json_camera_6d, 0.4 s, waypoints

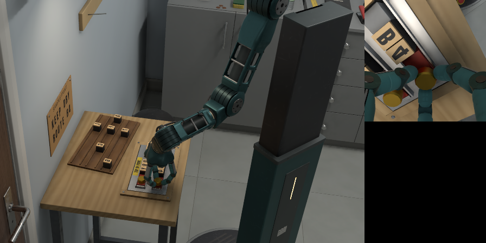R -83 198 1776, -7 81 58, 31 57 -76, 23, tips 0 -20 152, 18 10 152, -17 10 152. Base. Camera 1239, 7 -81 -58
{"arm": {"position": [-0.083, 0.198, 1.776], "rotation": [0.949, -0.125, 0.291, 0.308, 0.573, -0.759], "gripper": 0.023, "thumb": [0.000, -0.020, 0.152], "index": [0.018, 0.010, 0.152], "middle": [-0.017, 0.010, 0.152]}, "base": [0.000, 0.000, 0.000]}

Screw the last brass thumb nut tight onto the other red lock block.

{"arm": {"position": [-0.082, 0.197, 1.776], "rotation": [0.420, -0.507, 0.753, 0.905, 0.296, -0.306], "gripper": 0.027, "thumb": [0.000, -0.022, 0.152], "index": [0.020, 0.012, 0.153], "middle": [-0.016, 0.009, 0.153]}, "base": [0.000, 0.000, 0.000]}
